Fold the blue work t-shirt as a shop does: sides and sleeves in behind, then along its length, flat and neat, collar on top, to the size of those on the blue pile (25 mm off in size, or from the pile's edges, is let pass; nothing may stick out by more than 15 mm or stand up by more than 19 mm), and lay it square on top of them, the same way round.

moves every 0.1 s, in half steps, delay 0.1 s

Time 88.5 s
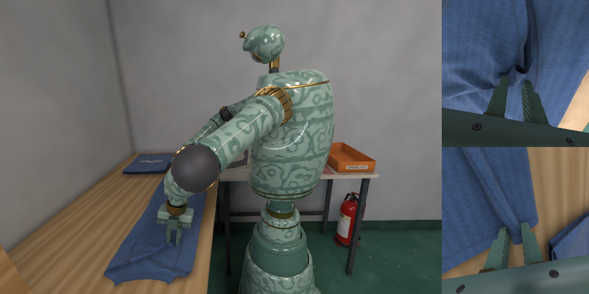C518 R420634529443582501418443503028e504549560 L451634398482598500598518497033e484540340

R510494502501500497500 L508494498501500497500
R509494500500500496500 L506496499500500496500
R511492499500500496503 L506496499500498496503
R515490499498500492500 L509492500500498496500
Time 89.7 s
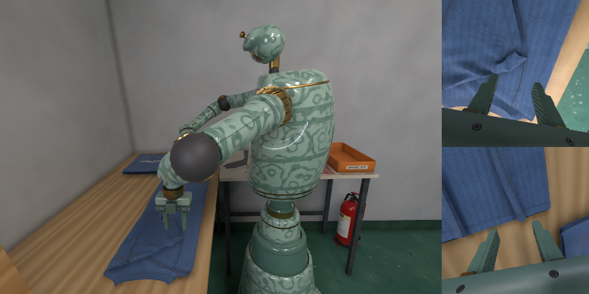C518 R432619529473596501404473503048e501534563 L454619399496600500600504497049e485533338

R504466500499500485500 L496470506
R503480501 L499484503499500498500
R500492500501500497503
hold
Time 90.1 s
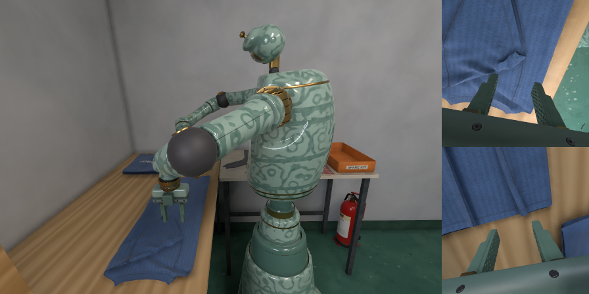C518 R433614529482598501402482503048e499528562 L454613400500600500600500497049e484531339

R500500500 L500500500
hold
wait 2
B502501495
B506502487
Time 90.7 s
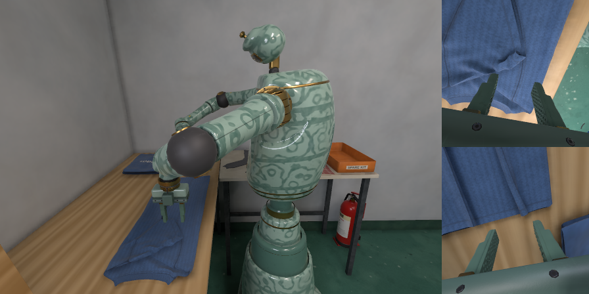C518 R432614529482598501402482503051e499528562 L454614400500600500600500497049e484531339

B511503477
B516503469
B520504461
B523505454
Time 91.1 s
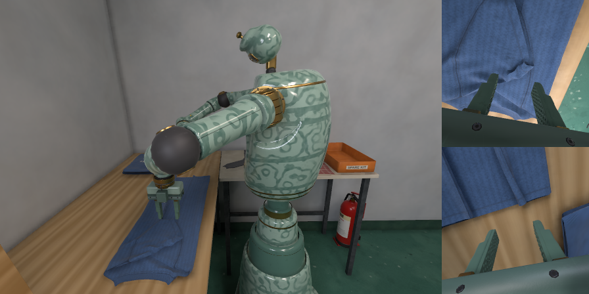C518 R433614536482598502402482508051e501528565 L446614406500600500600500491049e473531343

B525506449
B526506447
B526506446
B526506446
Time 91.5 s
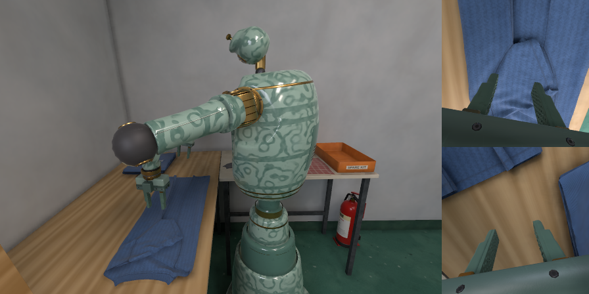C518 R435614554483598504404482522051e507528573 L430614423500600500597500477049e448531357

B526506448
B524505452
B520504459
B516504466
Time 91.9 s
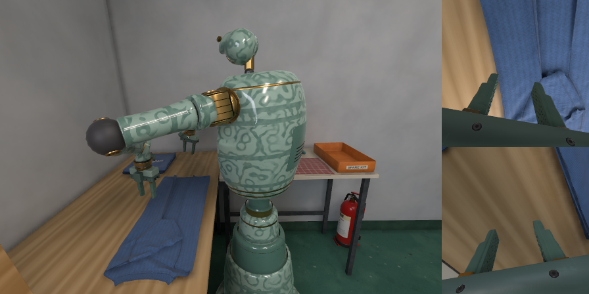C518 R440614572484598507409482536051e515528580 L416614444500600500593500463049e423531376

B513503475
B508502483
B504501493
hold
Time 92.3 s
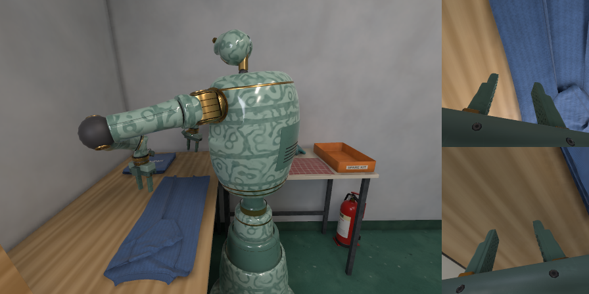C518 R444614581484598508412482544051e519528583 L410614456500600500590500456049e412531387

hold
hold
hold
R503500496500502500500 L500500504500496500500
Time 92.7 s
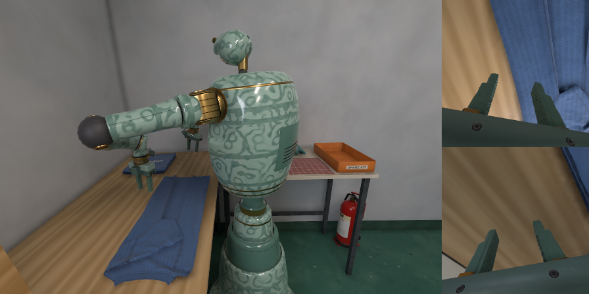C518 R445614581484598508412482544051e519528583 L410614456500600500589500455049e412531388

R505498493500506500500 L502498508500490500500
R508498489497510499500 L501498515501482502500
R510500484496514497500 L502500521501476502500
R514502478496518497500 L501500529503468501500
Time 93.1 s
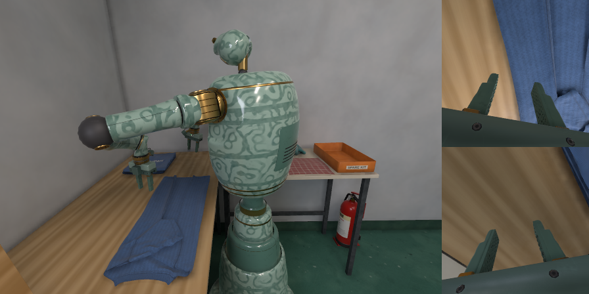C518 R445613580485599508414483547051e519528584 L410614457499600500592501462049e411531389

R516500474496520497500 L501500533503464501500
R517500471496522497500 L501500538501462502500
R516500470496524497500 L502500541501460502500
R516502470496522497500 L501500542501460502500
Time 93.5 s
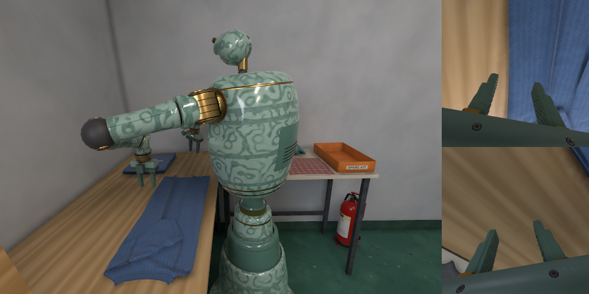C518 R448614575488599508421486559051e520528584 L410614464499600501599501486049e409534395

R515502468496522497500 L502500544504460503500
R516502465496522497500 L503502543504460503500
R516502465496522496500 L504502545503462501500
R514502466494522496500 L502502546501462502500
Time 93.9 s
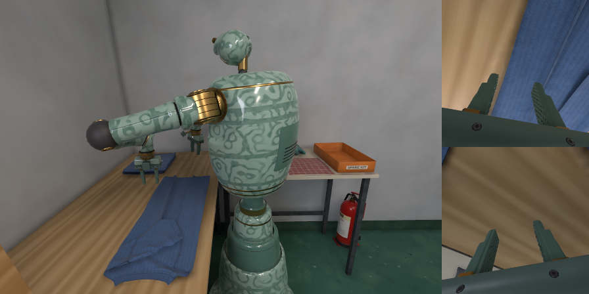C518 R452614568491599507432488572051e519528584 L411614473497600502599503515049e407537402

R514502466495522498500 L502502548501462502500
R514504464496522497500 L502504548501460502500
R514504464496522497500 L502502548503460501500
R513504462496524497500 L504502549504460503500
